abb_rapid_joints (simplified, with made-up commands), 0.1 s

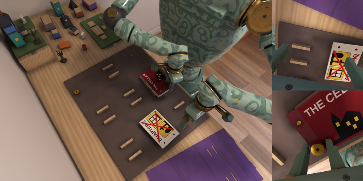R joints 81 -5 -106 105 100 -97 -10, 272 83 54, 0 0 -100, -44 -90 0, 32. L joints 46 62 -45 131 116 -126 7, 363 280 136, 0 -1 -100, 99 -11 0, 110. Torso joints 314. Base. Camera 717 342 823, -34 -38 -86, -74 67 0
T_ROB_R: MoveAbsJ [81.3,-5.2,-106.0,105.1,99.5,-97.1,-10.0], v10, fine, tool0;
T_ROB_R: g_MoveTo 32.3;
T_ROB_L: MoveAbsJ [45.6,61.8,-44.7,131.2,115.8,-126.5,6.6], v10, fine, tool0;
T_ROB_L: g_MoveTo 110.0;
Set_torso [314.0];
Set_base [0.0,0.0,0.0];

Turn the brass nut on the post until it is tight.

T_ROB_R: MoveAbsJ [79.4,-4.6,-104.3,105.1,99.5,-100.2,-37.5], v80, fine, tool0;
T_ROB_L: MoveAbsJ [45.8,61.9,-44.7,131.2,115.9,-126.5,6.7], v10, fine, tool0;
Set_base [0.1,0.1,0.0];
